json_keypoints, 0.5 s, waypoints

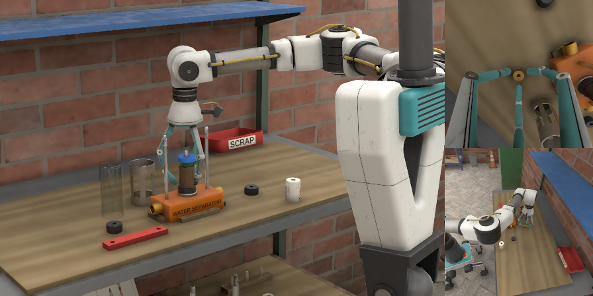R 689 -209 39, 0 0 -100, -29 96 0, 43, tips 0 -28 199, 24 14 200, -24 14 199. Base. Camera -491 1066 637, 61 -74 -29, -77 -64 -1
{"arm": {"points": [688.7, -209.0, 159.4, 698.1, -238.8, 39.4, 679.9, -179.0, 39.4], "thumb": [0.0, -27.7, 199.5], "index": [23.9, 13.7, 199.6], "middle": [-24.2, 13.7, 199.3]}, "base": [0.0, 0.0, 0.000]}

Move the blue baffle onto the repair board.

{"arm": {"points": [675.6, -194.4, 278.6, 660.3, -226.4, 158.5, 692.2, -162.3, 158.7], "thumb": [0.0, -32.0, 199.7], "index": [28.0, 16.3, 199.6], "middle": [-28.4, 16.5, 199.3]}, "base": [0.1, -0.1, 0.000]}
